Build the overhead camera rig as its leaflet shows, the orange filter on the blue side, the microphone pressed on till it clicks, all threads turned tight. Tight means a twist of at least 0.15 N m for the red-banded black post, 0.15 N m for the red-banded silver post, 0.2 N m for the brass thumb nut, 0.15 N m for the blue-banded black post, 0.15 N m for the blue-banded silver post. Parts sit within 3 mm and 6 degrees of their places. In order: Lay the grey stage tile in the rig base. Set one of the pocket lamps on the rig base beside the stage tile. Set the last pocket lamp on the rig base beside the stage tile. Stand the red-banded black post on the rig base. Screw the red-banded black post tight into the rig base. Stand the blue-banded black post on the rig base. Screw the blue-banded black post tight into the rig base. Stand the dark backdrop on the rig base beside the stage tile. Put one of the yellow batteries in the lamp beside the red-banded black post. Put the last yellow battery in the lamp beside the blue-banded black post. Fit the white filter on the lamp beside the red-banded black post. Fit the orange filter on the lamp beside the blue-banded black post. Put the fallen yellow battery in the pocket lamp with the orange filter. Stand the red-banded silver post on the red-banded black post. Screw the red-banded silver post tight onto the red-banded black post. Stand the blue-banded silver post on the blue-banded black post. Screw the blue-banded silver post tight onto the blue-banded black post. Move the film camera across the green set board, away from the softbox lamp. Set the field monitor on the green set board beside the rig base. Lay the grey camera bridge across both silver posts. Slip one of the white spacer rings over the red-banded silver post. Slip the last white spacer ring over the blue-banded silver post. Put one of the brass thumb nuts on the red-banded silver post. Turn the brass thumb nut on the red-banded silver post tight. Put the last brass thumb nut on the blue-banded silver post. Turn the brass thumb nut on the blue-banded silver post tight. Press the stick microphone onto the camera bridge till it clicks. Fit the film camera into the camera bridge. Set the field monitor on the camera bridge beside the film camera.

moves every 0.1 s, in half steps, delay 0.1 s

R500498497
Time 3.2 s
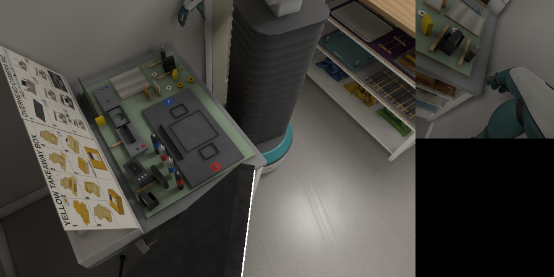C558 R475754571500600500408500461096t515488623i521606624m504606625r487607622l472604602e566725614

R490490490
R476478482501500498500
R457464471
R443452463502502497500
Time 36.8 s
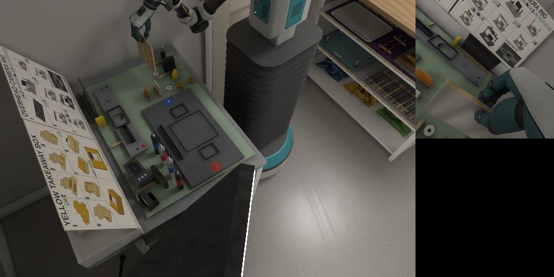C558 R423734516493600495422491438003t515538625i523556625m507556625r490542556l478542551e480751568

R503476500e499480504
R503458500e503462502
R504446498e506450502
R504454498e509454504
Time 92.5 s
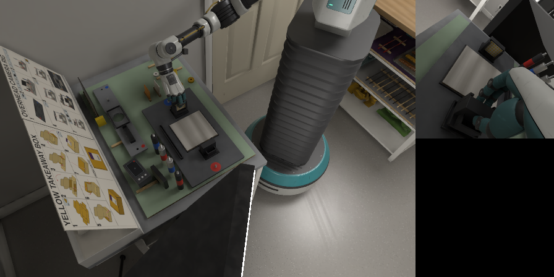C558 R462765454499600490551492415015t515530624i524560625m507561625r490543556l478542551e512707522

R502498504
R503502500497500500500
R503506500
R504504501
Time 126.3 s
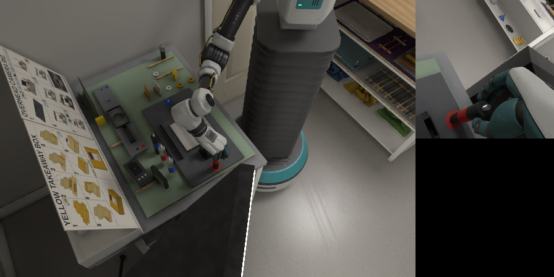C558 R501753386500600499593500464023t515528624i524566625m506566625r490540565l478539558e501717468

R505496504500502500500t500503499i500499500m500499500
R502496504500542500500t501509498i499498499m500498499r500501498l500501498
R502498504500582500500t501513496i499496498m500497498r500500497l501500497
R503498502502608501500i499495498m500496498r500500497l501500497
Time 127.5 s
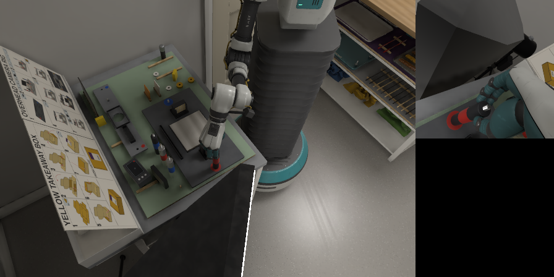C558 R501753386501600500456500410018t514530624i523563625m506563625r490541558l479540552e525732482

R503496500500516503500t501502500i500499500m500499500r500499500l500499501
R503496500502456501500t500499500i500501500m500501500r500499501
R500496500502412501500t501497500i500503500m500503500
R502498501500392500500t500497500i500504500m500504500
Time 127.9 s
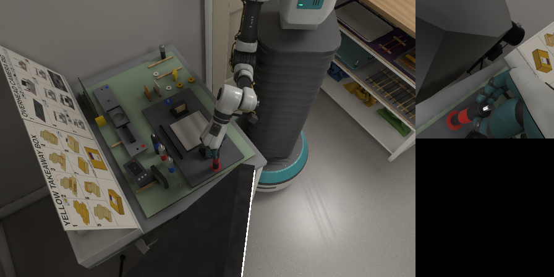C558 R502753386500600500455500411021t514528624i524564625m506564625r490540558l478539553e530733480

R502496501500386500500
R503496502498388499500r500500501l500500501
R503496500498384499500m500501500r500500502l501500502
R503496500500382500500t501500500m500501500r500501504
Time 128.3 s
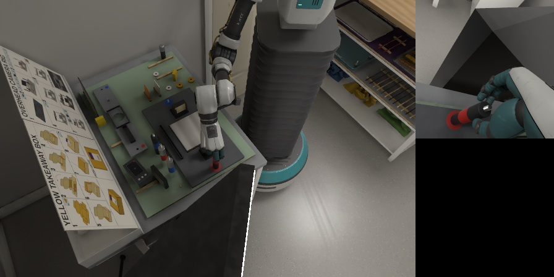C558 R502753386500600500530500405027t514526624i524568625m506567625r491540559l478539554e509728483

R501494498500378500500r500501504l500500503
R502494501500380497500t501504500i500496500m500497500r499500505l500500505
R502494501500402497500t501505500i500495500m500495500
R503494502500434497500r500500502
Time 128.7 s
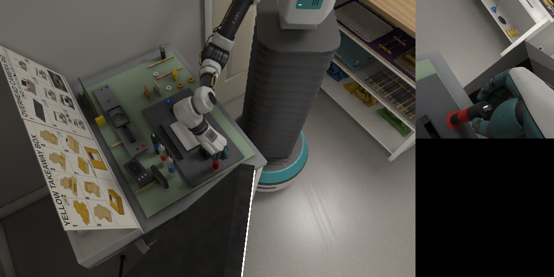C558 R501753386500600500590500457023t515528624i524566625m506566625r490540565l479539558e501718471

R503496502500478500500t500503499i500499499m500500499
R503496502500516500500t500508498i499498499m500499499r500500498l500500498
R502496504502562501500t500513496i499496498m500497498r500500497l501500497
R503496502502596501500r500500497
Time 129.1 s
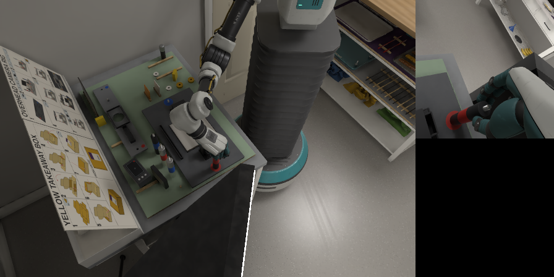C558 R501753386500600500594500465020t515529624i523564625m506564624r490540565l479539558e501715465

R503496502500616500500t502512497i500494499m500496499r500500497l501501497
R504496501498620499500r500500497
R506496499498620499500i499494499m500495499r500500497l500500498
R504496498499614502500r500500497l500500498
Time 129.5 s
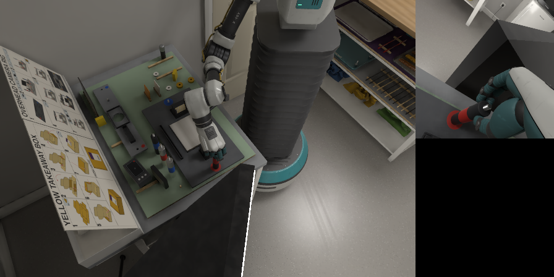C558 R501753386501600500542500409018t514530624i524563625m506564624r490540561l479540555e502724481

R504496498500614503500
R503496500502614501500t503512497r500501497l500501498
R503496500502610501500
R503496500500598503500
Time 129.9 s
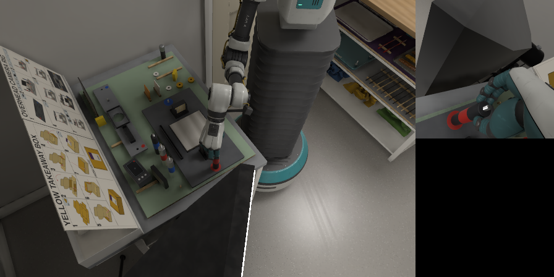C558 R501753386501600500466500406018t514530624i524563625m506563625r490541558l479540552e521732483

R503496500500570503500r499501499l500501499
R503496500500536503500
hold
Rt504512496r500502499
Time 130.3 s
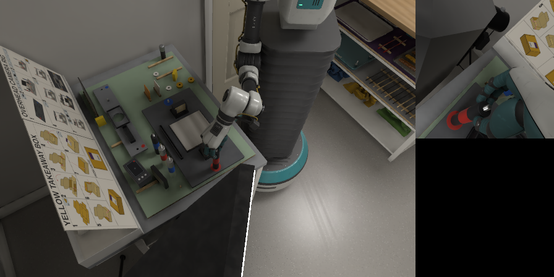C558 R502753386500600500432500427018t514530624i524563625m506563625r490542556l478542551e534732478

hold
R503496500500496500500t503509498i499497499m500497499r500501500
R503496500500470500500t500503500i500499500m500499500r500499500
R503496500500438500500t499499500i500501500m500501500
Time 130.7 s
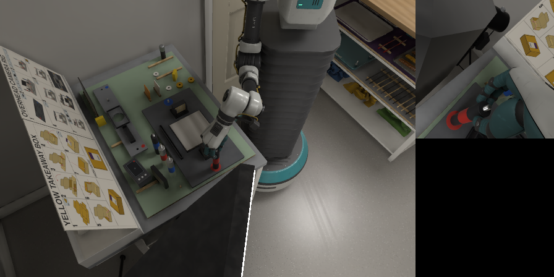C558 R502753386500600500433500425019t515529624i523563625m506563625r490543556l478542551e535732478

R502496501500408500500t499497500i500503500m500504500r500499500
R502496501500394500500t500497500i500504500m500504500
R500496503500388500500t500498500i500503500
R502496501500388500500r500499502l500499502
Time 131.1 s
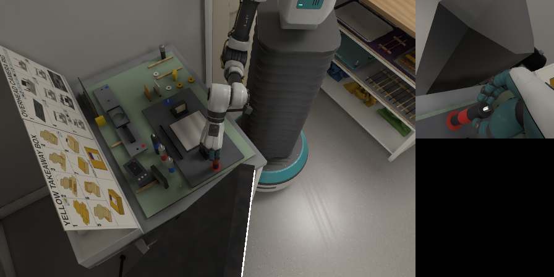C558 R502753386499600500490500401026t514526625i523567625m506567625r490542556l478542551e521732483

R502498501501386498500r500499504l501498503
R502496501501380498500i500501500m500501500l501498505
R502496501500378497500r500499506l500500504
R502496501500380497500t501503500i500498500m500498500r500499506l500499505
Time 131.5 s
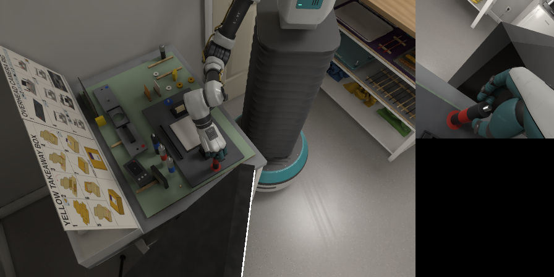C558 R501753386499600501564501424027t514526624i523568625m506568625r490541560l479539555e502724479

R502496501500402497500t501505500i500496500m500496500r500500505
R502496501498430499500i500496500m500496500
R502496504500474500500t500502499i500501500m500501500
R502496504500512500500t500506498i500499499m500500499r500500499l501501499
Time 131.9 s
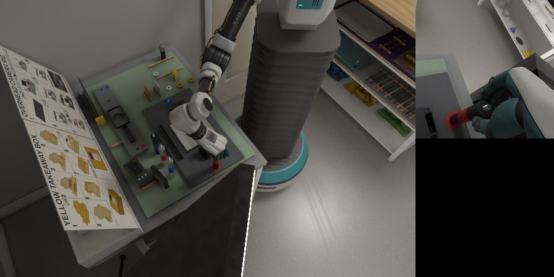C558 R501753386500600499596500474021t516528625i524565625m506564625r490540566l478539560e502715464

R500496503502556501500t500511497i500497499m500497499r500500497l501500497
R500498503500592500500t501512497i499495499m500496499l501500497
R503498502500614500500t502511497i499495499m500496499r500500497l501500497
R506496502500622500500t502511497i499494499m500496499r500500497
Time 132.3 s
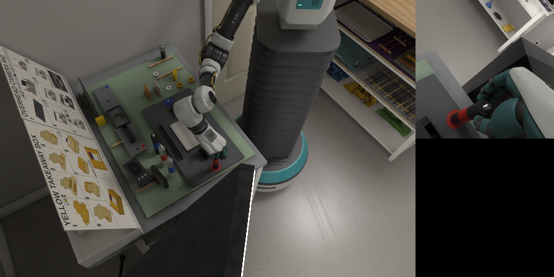C558 R501753386500600500576500435019t514531624i524565625m506564624r490540563l479539557e500719472

R506496499500620500500r500500497l500500498
R503496500499614502500r500500497l500500498
R503498500499612502500r500500497l500500498
R503498500499614502500
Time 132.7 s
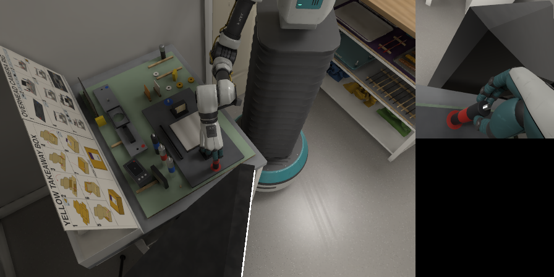C558 R501753386500600500506500400018t514531624i524564625m506564625r490540560l479539554e510729484

R503496500502610501500t503512497r500501498l500501498
R502496497502598501500
R502496497502558501500t502506498i499497499m500498499
R501496498500496503500t500501500i500499500m500499500r500499501l500499501
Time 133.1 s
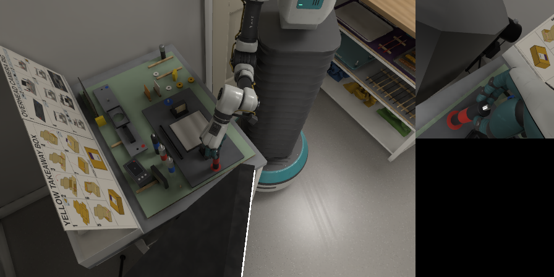C558 R501753386501600499440500420018t514530624i524564625m506563625r491541557l479540552e530733480

R500498500502438501500t500499500i500502500m500502500
R500498500502404501500t500498500i500504500m500504500
R502498501502390501500
R502496501500386500500
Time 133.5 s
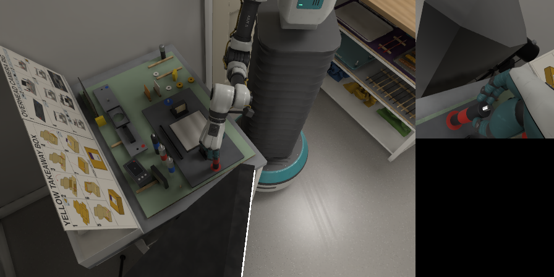C558 R501753386500600500478500403024t514527624i523567625m507566625r491540559l478539553e523732482

R503496502500384500500
R503496502500384500500t500499500r500500502l501500502
R503496500500380497500t501499500r500500503l500500503
R503496500500378497500l500499503
